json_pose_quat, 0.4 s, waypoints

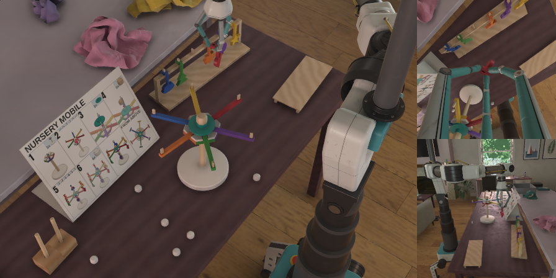R 560 -302 257, 5 -1 -100, -97 -26 -4, 14, tips 0 -21 199, 8 6 199, -9 5 199. Base. Camera -123 904 1574, 31 -52 -79, -86 -50 -1
{"arm": {"position": [0.560, -0.302, 0.257], "rotation": [0.011, -0.792, 0.610, -0.021], "gripper": 0.014, "thumb": [0.000, -0.021, 0.199], "index": [0.008, 0.006, 0.199], "middle": [-0.009, 0.005, 0.199]}, "base": [0.000, 0.000, 0.000]}

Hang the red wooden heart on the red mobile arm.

{"arm": {"position": [0.461, -0.251, 0.288], "rotation": [0.004, -0.932, 0.362, -0.006], "gripper": 0.000, "thumb": [0.000, -0.009, 0.196], "index": [-0.002, -0.005, 0.194], "middle": [0.001, -0.004, 0.195]}}
